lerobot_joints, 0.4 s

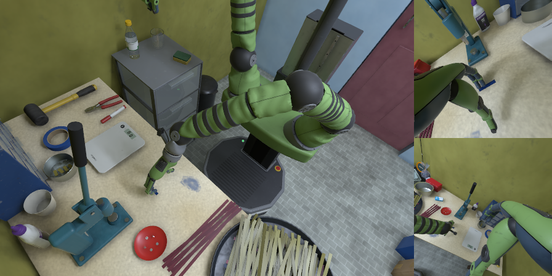R joints 1 -5 29 76 -30 82 19, 464 -241 1498, 0 0 -100, 100 0 0, 118, tips 15 -28 141, 23 110 144, 6 110 144. L joints -34 56 -1 88 -66 37 86, 654 -112 931, -9 0 -100, -99 -7 9, 87, tips 15 10 143, 23 -92 144, 6 -92 144. Torso joints 507. Camera 862 203 1769, -47 -32 -82, -68 72 10
{"right_j1.pos": 0.8, "right_j2.pos": -5.4, "right_j3.pos": 28.7, "right_j4.pos": 75.9, "right_j5.pos": -29.6, "right_j6.pos": 82.4, "right_j7.pos": 18.6, "right_grip.pos": 100, "right_thumb_x.pos": 15.1, "right_thumb_y.pos": -27.7, "right_thumb_z.pos": 140.8, "right_index_x.pos": 23.2, "right_index_y.pos": 110.2, "right_index_z.pos": 143.8, "right_middle_x.pos": 6.2, "right_middle_y.pos": 110.4, "right_middle_z.pos": 143.8, "left_j1.pos": -33.7, "left_j2.pos": 56.3, "left_j3.pos": -1.0, "left_j4.pos": 87.9, "left_j5.pos": -65.7, "left_j6.pos": 37.4, "left_j7.pos": 86.2, "left_grip.pos": 74, "left_thumb_x.pos": 15.1, "left_thumb_y.pos": 10.4, "left_thumb_z.pos": 142.9, "left_index_x.pos": 23.1, "left_index_y.pos": -91.8, "left_index_z.pos": 143.8, "left_middle_x.pos": 6.0, "left_middle_y.pos": -91.6, "left_middle_z.pos": 143.7, "t1.pos": 507.3}

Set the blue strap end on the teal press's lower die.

{"right_j1.pos": 0.8, "right_j2.pos": -5.3, "right_j3.pos": 28.7, "right_j4.pos": 75.8, "right_j5.pos": -29.5, "right_j6.pos": 82.4, "right_j7.pos": 18.6, "right_grip.pos": 100, "right_thumb_x.pos": 15.1, "right_thumb_y.pos": -27.7, "right_thumb_z.pos": 140.8, "right_index_x.pos": 23.2, "right_index_y.pos": 110.1, "right_index_z.pos": 143.8, "right_middle_x.pos": 6.2, "right_middle_y.pos": 110.4, "right_middle_z.pos": 143.8, "left_j1.pos": -33.7, "left_j2.pos": 58.3, "left_j3.pos": -1.6, "left_j4.pos": 87.1, "left_j5.pos": -66.4, "left_j6.pos": 36.1, "left_j7.pos": 87.1, "left_grip.pos": 74, "left_thumb_x.pos": 15.2, "left_thumb_y.pos": 9.7, "left_thumb_z.pos": 143.4, "left_index_x.pos": 23.0, "left_index_y.pos": -92.0, "left_index_z.pos": 143.8, "left_middle_x.pos": 6.0, "left_middle_y.pos": -92.3, "left_middle_z.pos": 143.7, "t1.pos": 507.3}
